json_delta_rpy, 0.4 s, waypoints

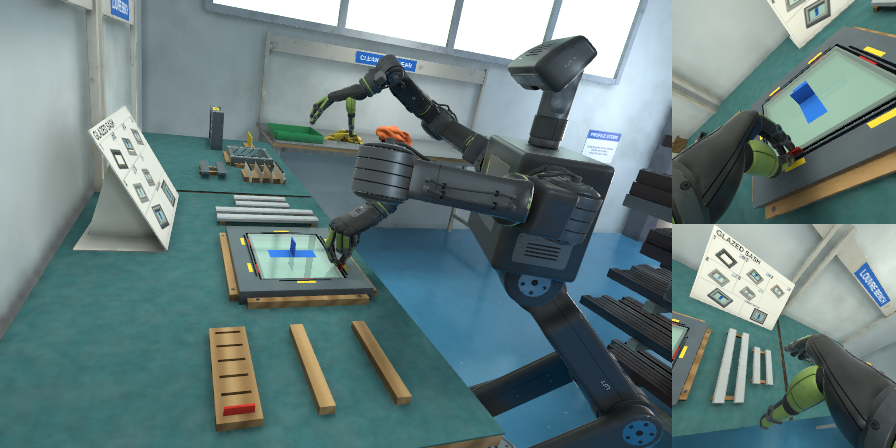R 497 -306 294, 17 0 -99, 99 0 17, 96, tips 15 -12 123, 21 106 124, 4 106 125, -13 107 122, -28 104 102. L 405 52 49, 5 7 -100, -89 -46 -7, 0, tips 15 -39 124, 24 -54 125, 6 -55 125, -10 -43 56, -22 -42 51. Base. Camera 378 952 454, 5 -94 -34, -98 -10 14

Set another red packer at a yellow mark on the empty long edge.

{"right": {"position": {"x": 0.0, "y": -0.5, "z": -0.5}, "rotation": {"roll": -0.1, "pitch": 0.4, "yaw": -0.1}}, "left": {"position": {"x": -0.2, "y": 0.6, "z": -0.9}, "rotation": {"roll": -1.5, "pitch": -0.6, "yaw": 0.0}, "thumb": {"thumb_x": 1.7, "thumb_y": -8.5, "thumb_z": -2.8}, "index": {"index_x": -1.1, "index_y": 4.5, "index_z": -1.6}, "middle": {"middle_x": -0.3, "middle_y": 4.5, "middle_z": -2.3}, "ring": {"ring_x": -0.2, "ring_y": 0.5, "ring_z": -0.3}, "little": {"little_x": 0.7, "little_y": 0.9, "little_z": 1.7}}, "base": {"forward": 0.0, "left": 0.3, "turn_left": 0.0}}
